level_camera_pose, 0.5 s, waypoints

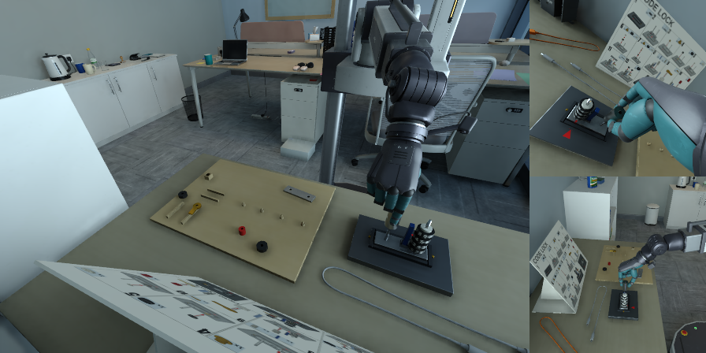R 231 340 327, 6 100 -5, -54 -1 -84, 2, tips 15 32 122, 16 65 122, 7 32 70, -8 29 64, -17 31 56. Base. Camera 443, -3 59 81, 100 6 0
R558585332506600495446499416002t500500500i500500500m500500500r500500500l500500500 B500500500

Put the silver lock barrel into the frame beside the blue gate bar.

R558596332506600495446499416000t500501500i500499500r500500499l501500501
